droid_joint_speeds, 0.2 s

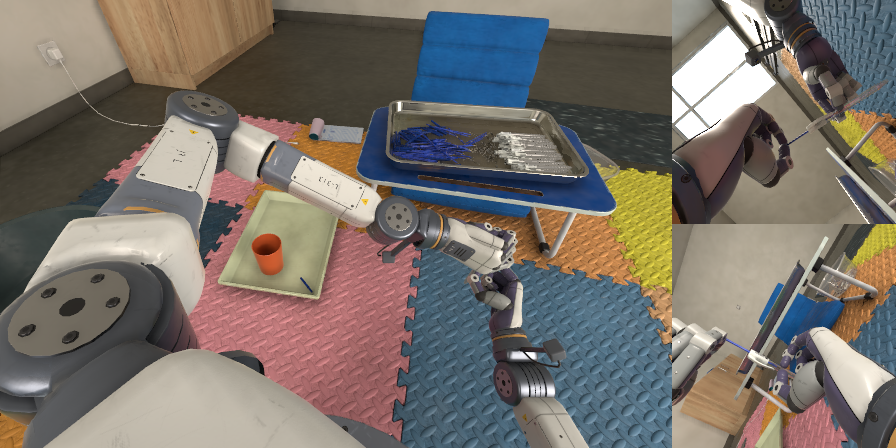R joints 28 13 -57 72 -142 -21 -92, 590 103 213, 15 97 21, 99 -16 3, 0, tips 19 36 106, 20 54 108, 6 45 62, -10 43 56, -22 42 51. L joints 84 53 -110 115 -42 -14 26, 587 82 314, 96 -25 -13, 27 94 21, 0, tips 18 -39 106, 19 -52 108, 6 -44 64, -10 -42 57, -22 -41 52. Torso joints 22. Base. Head 42 46. Camera 110 54 735, 51 47 -72, 67 -74 0

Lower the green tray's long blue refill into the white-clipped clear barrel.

[0.00, 0.00, 0.00, 0.00, 0.00, 0.00, 0.00, 1.00, 0.000, 0.000, 0.000, 0.000, 0.000, 0.000, 0.000, 0.000, 0.000, 0.000, 0.000, 0.000, 0.000, 0.000, 0.000, -0.25, -0.01, 0.17, -0.10, -0.19, 0.05, 0.05, 1.00, 0.000, 0.000, 0.000, 0.000, 0.000, 0.000, 0.000, 0.000, 0.000, 0.000, 0.000, 0.000, 0.000, 0.000, 0.000, 0.000, 0.000, 0.000, 0.00, 0.00, 0.00]
